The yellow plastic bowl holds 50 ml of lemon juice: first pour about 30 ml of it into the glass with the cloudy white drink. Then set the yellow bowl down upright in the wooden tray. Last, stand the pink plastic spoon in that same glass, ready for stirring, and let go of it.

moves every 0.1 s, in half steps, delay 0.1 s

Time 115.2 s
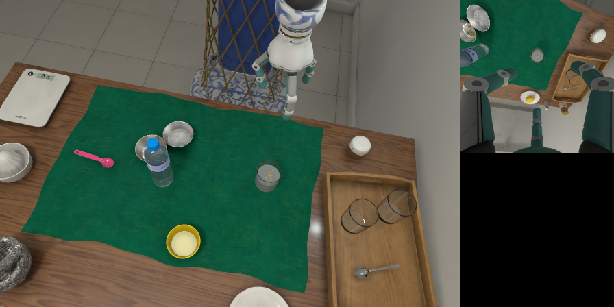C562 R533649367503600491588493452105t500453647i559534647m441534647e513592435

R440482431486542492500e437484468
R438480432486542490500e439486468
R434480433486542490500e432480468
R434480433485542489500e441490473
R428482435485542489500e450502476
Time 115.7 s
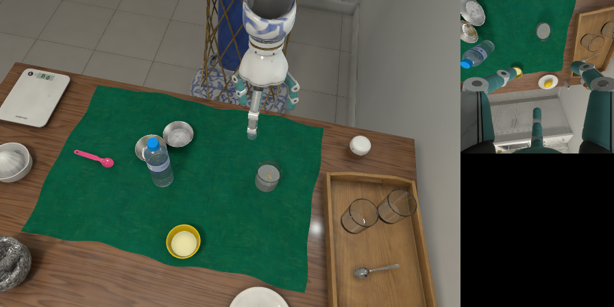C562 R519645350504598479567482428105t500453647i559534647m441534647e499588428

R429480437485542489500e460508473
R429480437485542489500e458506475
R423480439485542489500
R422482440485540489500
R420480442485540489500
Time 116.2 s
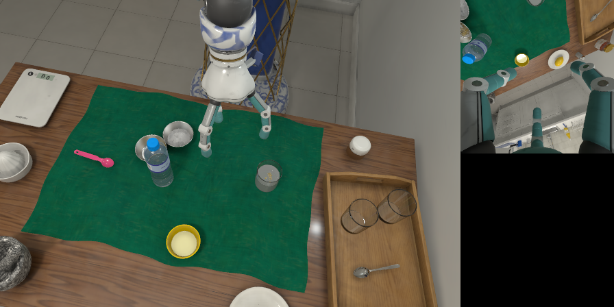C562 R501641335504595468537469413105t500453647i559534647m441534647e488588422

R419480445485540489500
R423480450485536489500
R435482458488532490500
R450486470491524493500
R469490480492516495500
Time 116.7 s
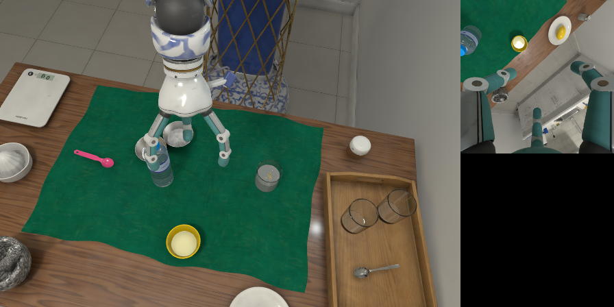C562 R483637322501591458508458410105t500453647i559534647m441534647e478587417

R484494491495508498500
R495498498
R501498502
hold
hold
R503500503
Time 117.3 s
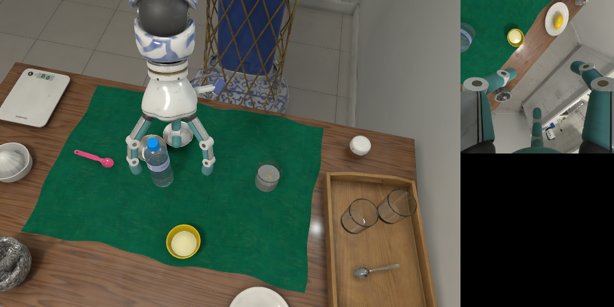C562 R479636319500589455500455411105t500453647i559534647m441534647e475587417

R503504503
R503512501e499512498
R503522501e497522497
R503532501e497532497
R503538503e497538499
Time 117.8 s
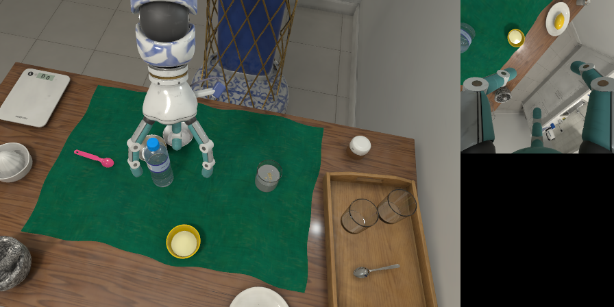C562 R479639319500589455500455411105t500453647i559534647m441534647e475589417

R503544503e499544498
R503554503e499550498
R503554501e497548499
R503550501e497548499
R503548501e497548499
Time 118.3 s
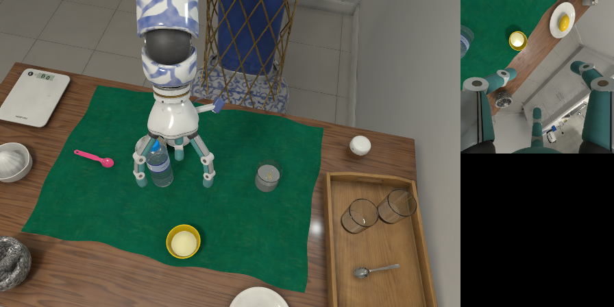C562 R479651319500589455500455411105t500453647i559534647m441534647e475600417

R501546502e499550498
R501544502e497546499
R503544503e497546499
R505550502e499550498
R503552501e499552498
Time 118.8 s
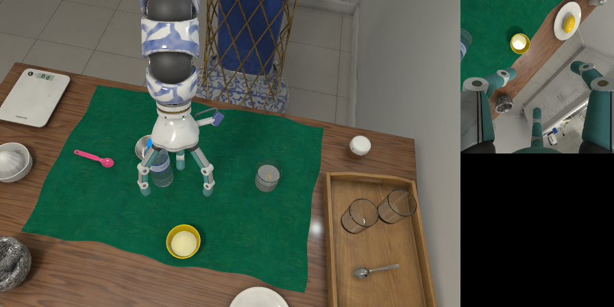C562 R479662320500589455500455411105t500453647i559534647m441534647e475611417

R501550502e497550499
R503546501e497546499
R503548503e497548499
R503550501e499550498
R501546502e497548499
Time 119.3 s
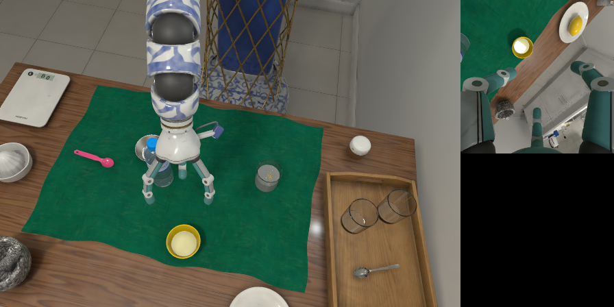C562 R479673319500589455500455411105t500453647i559534647m441534647e475623417

R503548501e499548498
R503546503e497546499
R503546503e499546498
R503540501e497542499
R503544501e497544499
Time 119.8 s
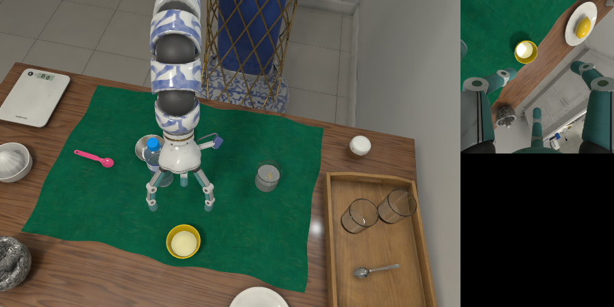C562 R479684320500589455500455411105t500453647i559534647m441534647e475634417

R503548501e497548499
R501552502e497552499
R501550502e497552499
R503552501e499554498
R503552501e499552498
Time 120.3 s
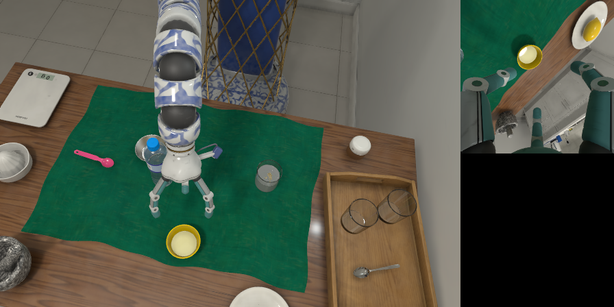C562 R479696319500589455500455411105t500453647i559534647m441534647e475645417

R503550501e499550498
R503548501e497548499
R503548503e497548499
R501550502e497550499
R501546502e499548498
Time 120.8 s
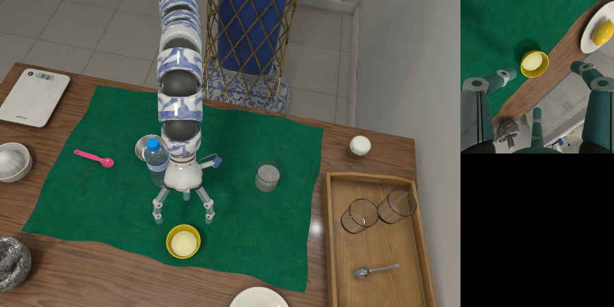C562 R479708320500589455500455411105t500453647i559534647m441534647e475657417

R501542502e499544498
R503538501e499540498
R503538501e499540498
R503538501e497538499
R503532501e497536499
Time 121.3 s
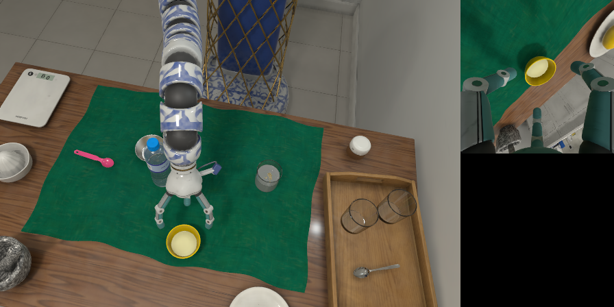C562 R479718319500589455500455411105t500453647i559534647m441534647e475667417

R503524501e497528499
R503514501
hold
hold
hold
hold
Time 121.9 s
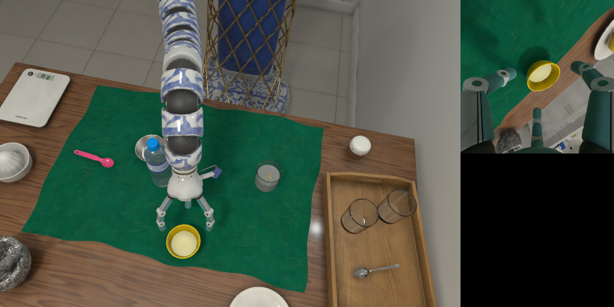C562 R479722319500589455500455411105t500453647i559534647m441534647e475673416

hold
R498508494
R496518484
R493528475
R493534471
R495532470
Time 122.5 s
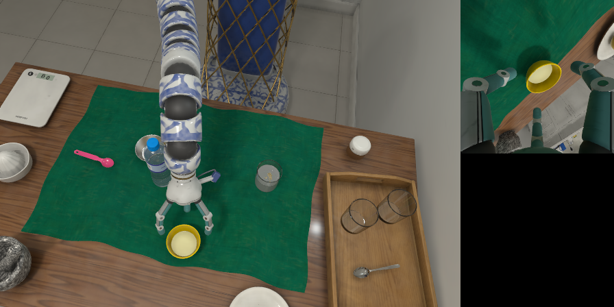C562 R478725317500589455500455411105t500453647i559534647m441534647e473672415

R498528471
R502528471
R503528473e503464469
R500524477e510462470
R503518480
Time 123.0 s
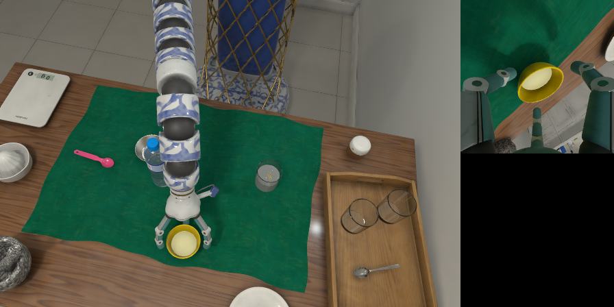C562 R477733310500589455500455411105t500453647i559534647m441534647e471664408

R502508489
R501502497500502500500
R501498502
hold
hold
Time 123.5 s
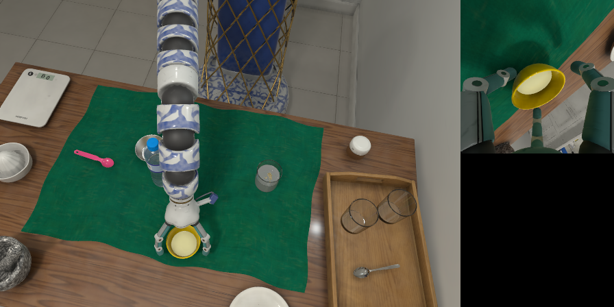C562 R477735307500589455499455411105t500453647i559534647m441534647e474658404

hold
hold
Ri486492502m514492502
R501498504
Ri486492501m514492501
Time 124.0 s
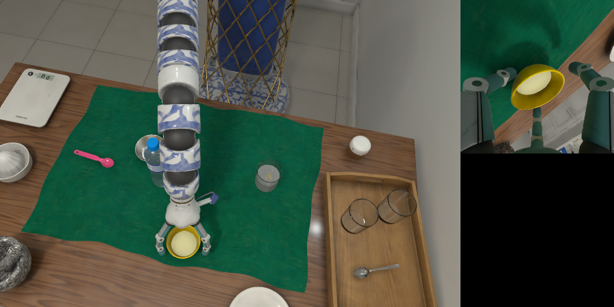C562 R477735307500589455500455411096t500453647i553530648m447530648e474658404

Ri486492500m514492500
Ri486492499m514492499
Ri486493498m514493498
Rt500502499i486494498m514494498
Rt500504499
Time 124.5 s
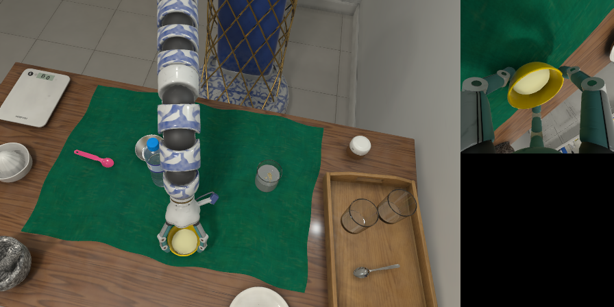C562 R477735307500589455499455411079t500452647i542522648m458522648e474658404

Rt500506500i486496499
Rt500507500
Rt500508501m514496499
hold
hold
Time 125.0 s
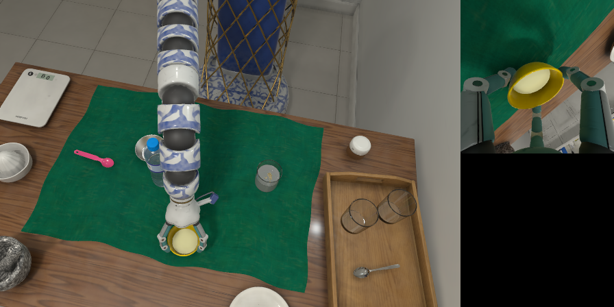C562 R477735307500589455499455411078t500453647i541522649m459523648e474658404

R503482501
R503468503
R510454509498500501500e488468507
R515450518e486460514
R524452525499500503500
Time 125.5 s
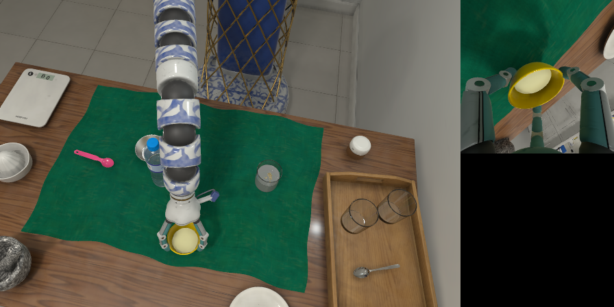C562 R478730308499589454499454411078t500454648i541523649m459524649e473656405

R535464536499502503500
R545474545499502503500
R551476551497502503500
R556480558500502504500e518494542
R559482561500502504500e517518549
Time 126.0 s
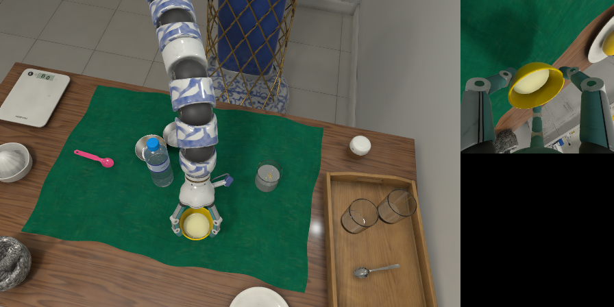C562 R487723316496588453500453412078t500454648i541523649m459524649e473644411

R561476560498502505500
R561476560498502505500
R562476558
R561476541499498503500
R554476518496496501500
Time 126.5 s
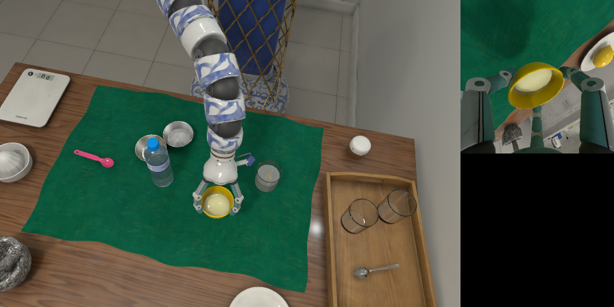C562 R500719329492587452500452413078t500454648i541523649m459524649e479644423

R544478503496494501500
R530482499
R512490504
R493500509500504500500
R479510517502508499500
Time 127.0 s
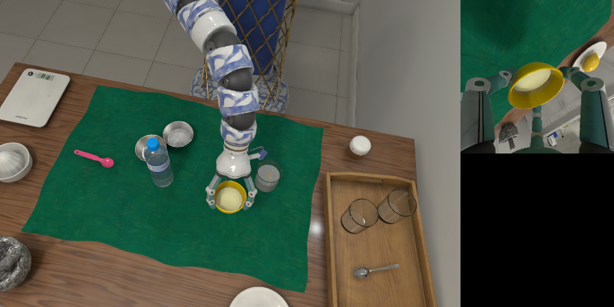C562 R507715331493586450503450413078t500454648i541523649m459524649e483642425

R481510518
R492504514503504501500e497570510
R498500511
R495504510e565730542
R484486508
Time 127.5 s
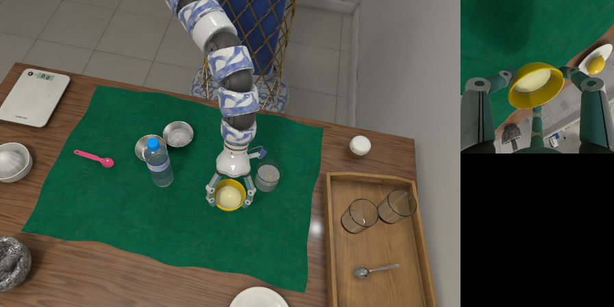C562 R508718333492587452503452412078t500454648i541523649m459524649e484642426

R469490514
R452498520500516500500
R442508526e551628538
R443514530e545604534
R449518530e539582530
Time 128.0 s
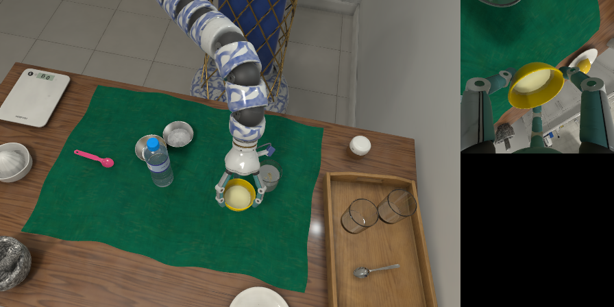C562 R512714332494586449506449414078t500454648i541523649m459524649e489658428

R463516527
R482510520
R501500513501504504500
R511494511e523506509
R525490521500502504500e552518519
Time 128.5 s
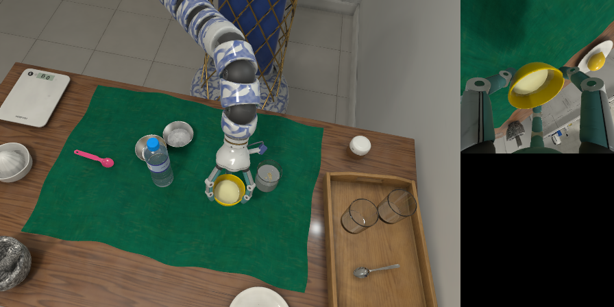C562 R506716336490587451500451413078t500454648i541523649m459524649e495668433

R538486533497502503500e579530532
R547484544498502505500e597532542
R551480549498502505500e603528546
R551484551498502505500e598524544
R542484542498504505500e579516534
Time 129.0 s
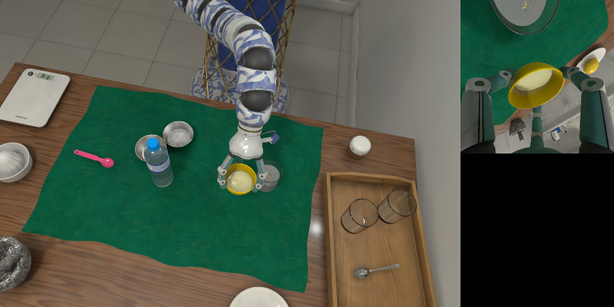C562 R515713344488586450500450414078t500454648i541523649m459524649e511673440

R528490528e553512523
R516492513
hold
hold
hold
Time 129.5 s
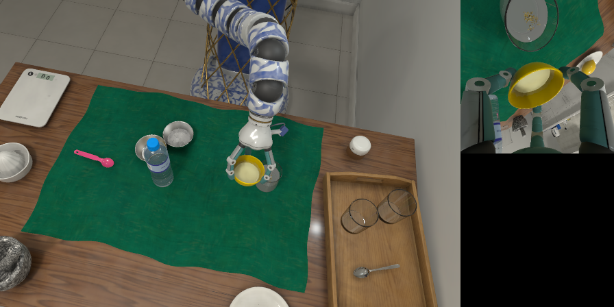C562 R519712348486585450500449414078t500454648i541523649m459524649e522676445

hold
hold
R501498502
hold
hold
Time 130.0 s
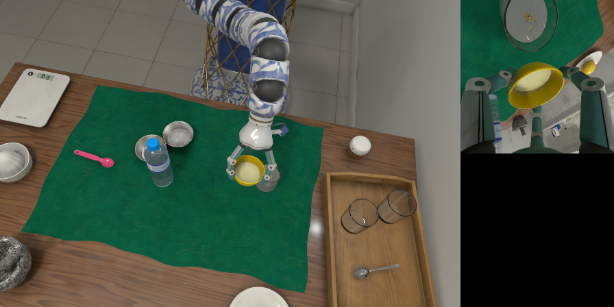C562 R519711348486585450500449414078t500454648i541523649m459524649e522676445

hold
hold
hold
hold
hold
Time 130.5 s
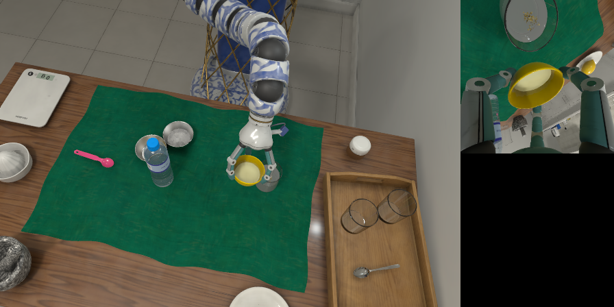C562 R519711348486585450500449414078t500454648i541523649m459524649e522676445

hold
hold
hold
R505498502498500505500
R510498503496500512500e527512505
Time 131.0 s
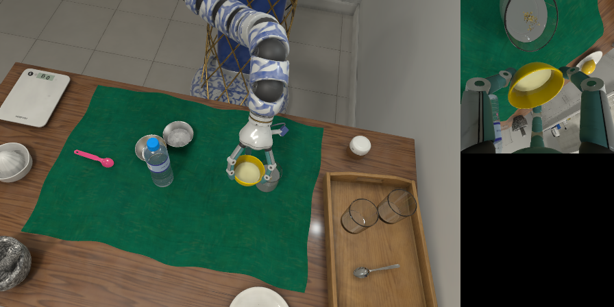C562 R519711348486585450500449414078t500454648i541523649m459524649e522676445

R514498503494500519500e548524508
R516498503492500524500e559532508
R516498503490502530500e563538515
R516498503490502530500e557536515
R517500504490502530500e548532520
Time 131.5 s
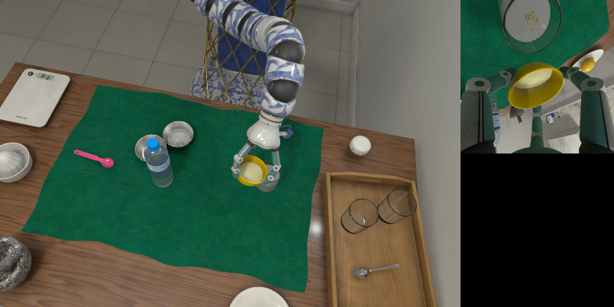C562 R522711348472579446508445417078t500454648i541523649m459524649e532681447

R517500506489500528500
R516502509490500525500
R516500509491500521500
R511500507492500518500
R508500503493500515500
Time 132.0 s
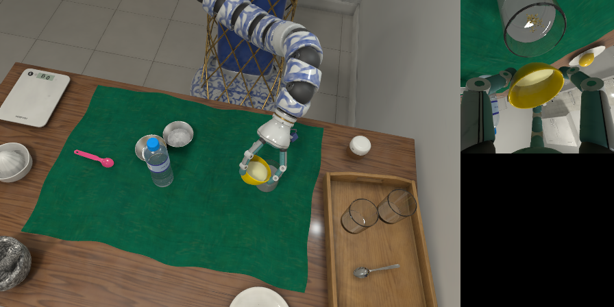C562 R525712349458568440519442421078t500454648i541523649m459524649e542687451

R503500503492500514500
R503498503492500514500
R504498505494500513500
R504500505494500513500
R501500504493500511500
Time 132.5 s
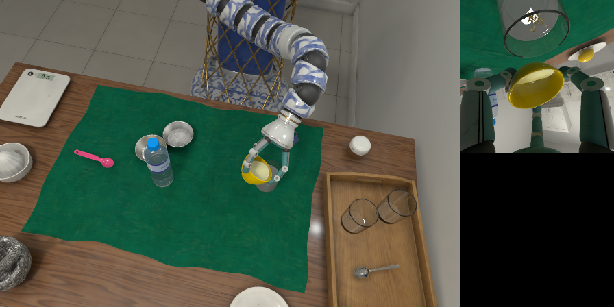C562 R526711350451560437525441424078t500454648i541523649m459524649e546692454

R501500504495500510500
R501500504495500510500
R501500504495500510500
R503500503495500510500
R505498502495500510500
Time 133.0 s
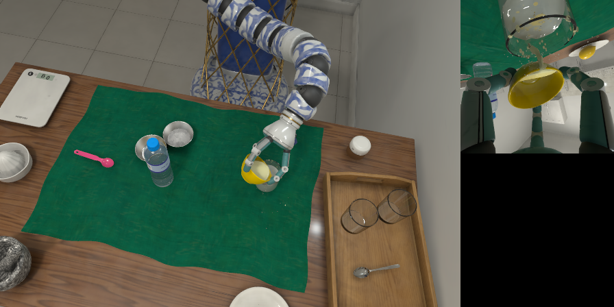C562 R526712350446553435530440426078t500454648i541523649m459524649e547696456

R503498503495500510500
R503498503495500510500
R503498503495500510500
R503498501495500510500
R503500503495500510500
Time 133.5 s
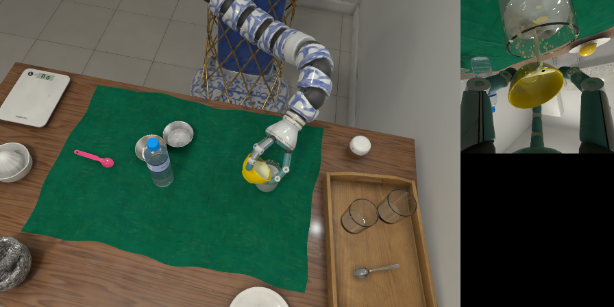C562 R526711350442547433535440428078t500454648i541523649m459524649e549699457

R503500503495500510500
R505498502495500510500
R503498503495500508500
R501500504497500508500
R501500504497500508500
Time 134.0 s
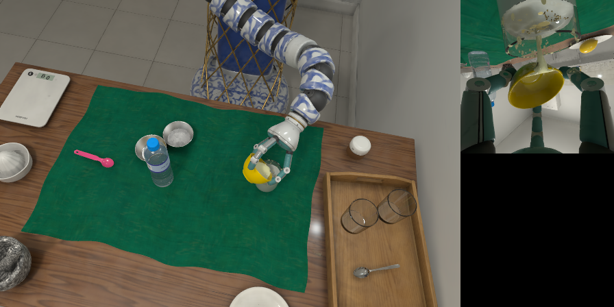C562 R527711350439540432539441430078t500454648i541523649m459524649e550702458

hold
hold
hold
hold
hold
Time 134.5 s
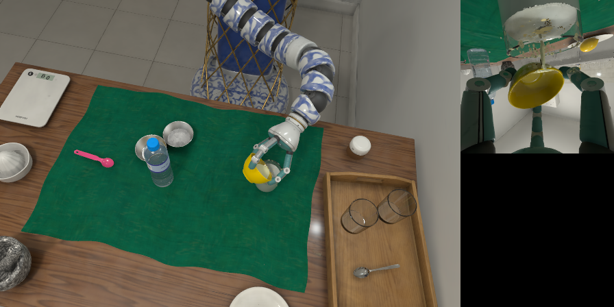C562 R527711350438537431541441431078t500454648i541523649m459524649e551704459

hold
hold
hold
hold
hold
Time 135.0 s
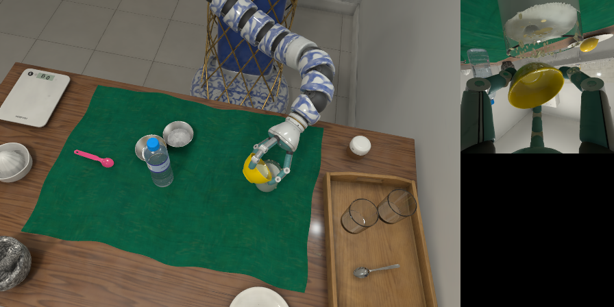C562 R527711350438537431541441431078t500454648i541523649m459524649e551704459

hold
hold
hold
hold
hold
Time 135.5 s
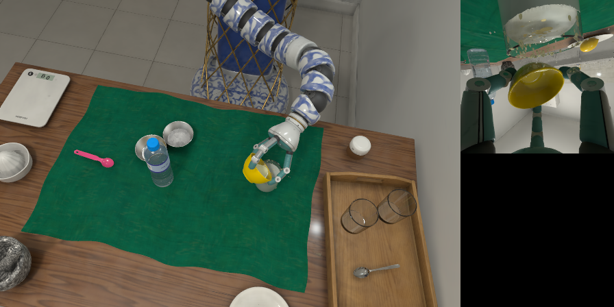C562 R527711350438537431541441431078t500454648i541523649m459524649e551704459

hold
hold
R498498501502500495500
R498498501505500490500
R494496500508502482500
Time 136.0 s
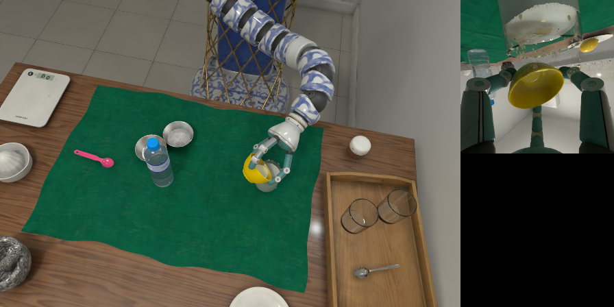C562 R527711350438539432540441430078t500454648i541523649m459524649e551704459

R493496498512502474500
R490496497515500466500
R490496497517500461500
R488494496519500459500
R486492497519500459500
